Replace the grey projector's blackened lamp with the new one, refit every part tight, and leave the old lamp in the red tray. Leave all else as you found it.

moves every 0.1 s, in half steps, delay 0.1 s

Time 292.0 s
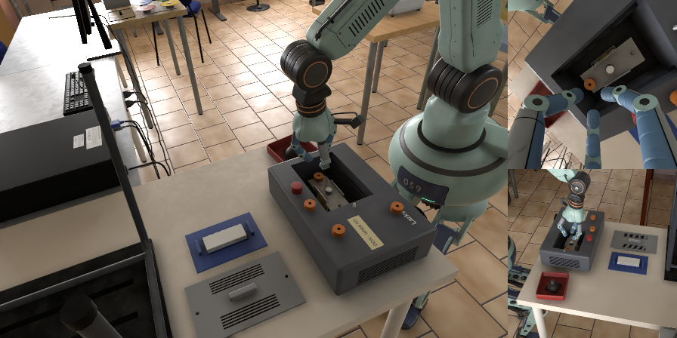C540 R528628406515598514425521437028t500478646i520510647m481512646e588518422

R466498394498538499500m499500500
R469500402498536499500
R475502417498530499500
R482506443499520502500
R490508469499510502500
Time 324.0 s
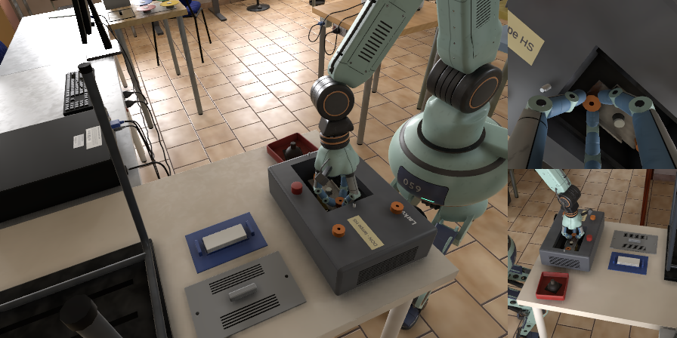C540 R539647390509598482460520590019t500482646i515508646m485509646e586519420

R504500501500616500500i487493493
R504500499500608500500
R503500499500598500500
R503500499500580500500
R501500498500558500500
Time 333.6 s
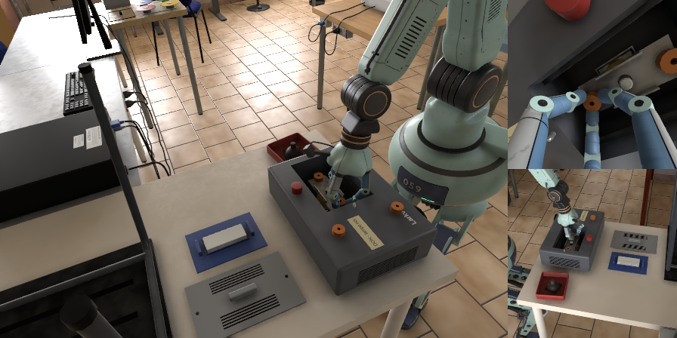C540 R539647390486598485568521571019t500482647i515507646m485509647e596516422

R497494501502434501500t500496500i504502500m497502500
R497492501500410500500
R496492501501392498500t500498500i502501500
R496494499500384500500i501501500m498501500
R496498499498382499500i501501500
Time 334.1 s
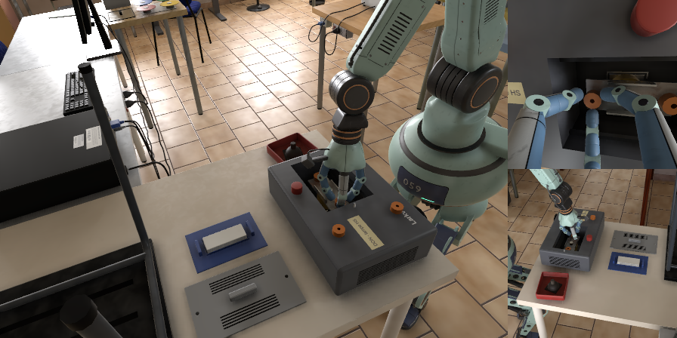C540 R539645390498598480508520598028t500478647i519510646m481511647e593517422

R496500499500384500500i500502500
R496502499500384500500
R497508497501386498500i500501500
R498512495500394500500t500505500i496498500m505497500
R499510496500414500500
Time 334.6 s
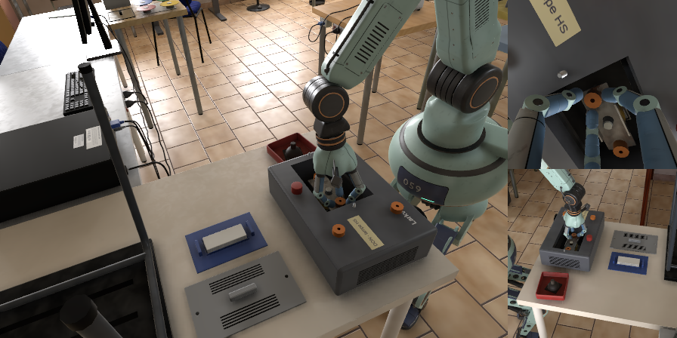C540 R538645390518598490416521551029t500477647i520511646m480511647e584521418

R501508498500440500500t500505500i496498500m505497500
R500504500500470500500t500501500i496497500m505497500
Rt500502499i499499499m503499499
R500500500500506500500t500508497i492495496m509495495
R500502500500520500500t500514493i485492491m516491490
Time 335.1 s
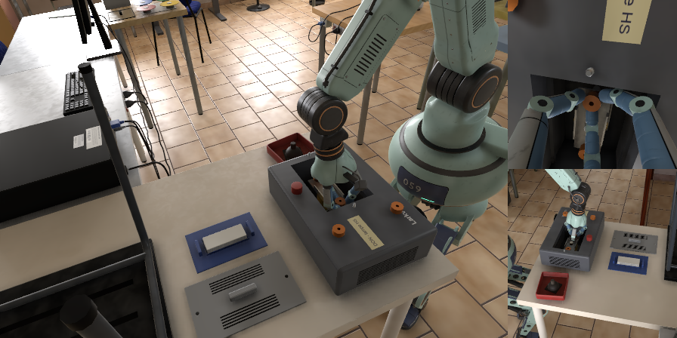C540 R538647390521598499402521506021t500481647i516509647m484509648e581523415

R499500502500548500500t500517492i481489489m520489488
R501500503500576500500
R501500503500596500500m518489489
R501498503500608500500i481492490m517488489
R501500503500614500500m517487489
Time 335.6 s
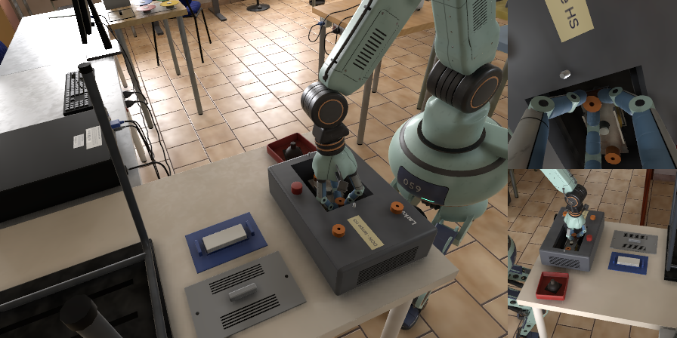C540 R539647390517598489420520556018t500483646i516507646m486510646e583521418

R503500503500618500500
R504500501500616500500
R502500501500616500500t500515492m514485490
R502498501500610500500
R503498499499602502500i481494490m513484490
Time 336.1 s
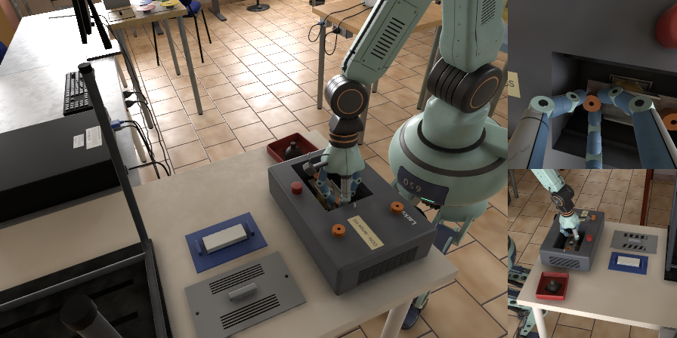C540 R539647390497598480513520597018t500482647i516507646m488511646e591517421

R503500499499580502500m512482490
R500500500497558501500
R500498500498532499500t500517491i481497490m509478490
R501498498i482499492m509476490
Ri482500492m508475490
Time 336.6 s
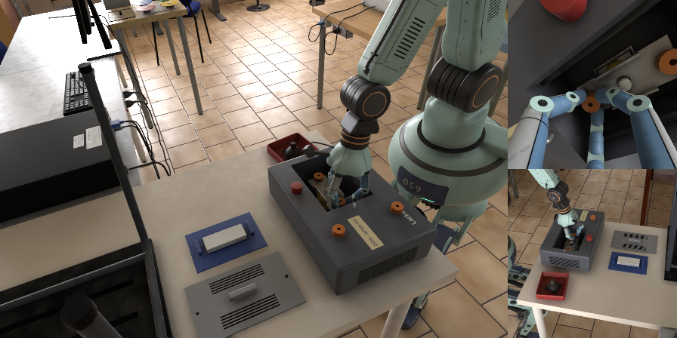C540 R539647390486598486569520569017t500482647i514504645m490514646e595516422

hold
Rt500513494i488497494m509482492
Rt500504498i495500498m503494498
Rt500499500i501501500m499501500
Rt500497500i502502500m497501500
Rt500496500i503502500m496501500
Ri502502500
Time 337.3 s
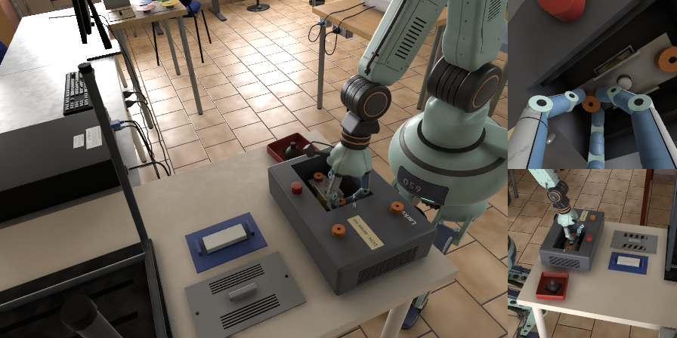C540 R539647390486598486569520569022t500480647i517505646m489516646e595516422

hold
Ri501502500m497499500
Ri501503501m496497501
Ri501504501m496497501
R500498500m497497501
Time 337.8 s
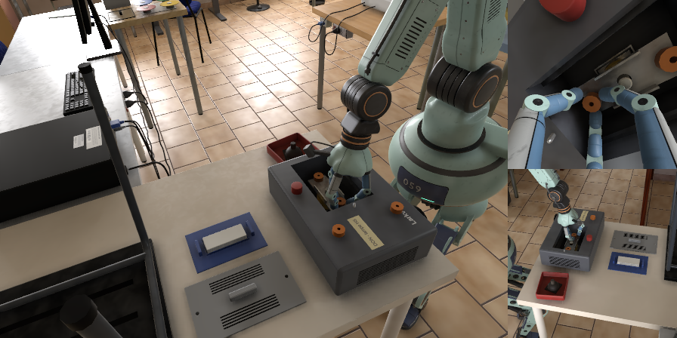C540 R539647390486598486569520569027t500477647i519508646m483514646e595516422

R500486500m498498500
R500472500t500499500i502502500m498499500
R502454501m498500500
R500440500502498501500
R496432501502484501500
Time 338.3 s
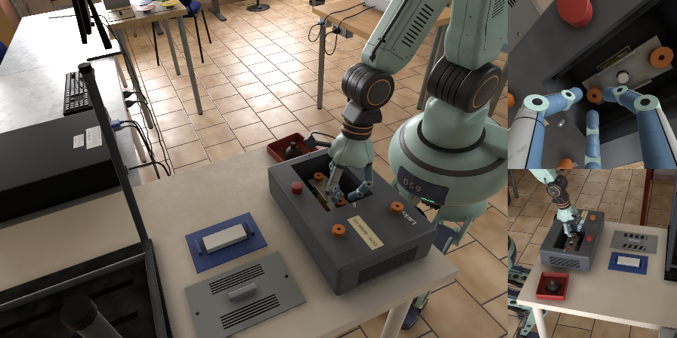C540 R539639390485598486569520569031t500476647i521511646m480512647e600514425

R487434502501464498500
R477458505501434498500
R467482503503408499500
R463496504503398499500
R463500504503396499500
